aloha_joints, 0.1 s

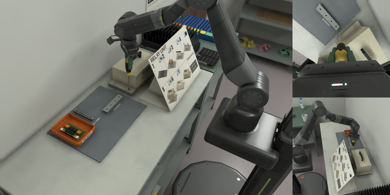R joints -9 45 72 0 64 -43, 632 24 195, -1 0 -100, 79 -61 0, 31. Torso joints 527. Base. Camera 74 901 934, 34 -66 -68, -87 -50 5
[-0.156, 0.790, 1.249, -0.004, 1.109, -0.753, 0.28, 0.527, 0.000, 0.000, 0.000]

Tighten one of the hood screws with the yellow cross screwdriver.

[-0.154, 0.793, 1.247, 0.000, 1.109, -0.286, 0.20, 0.527, 0.000, 0.000, 0.000]
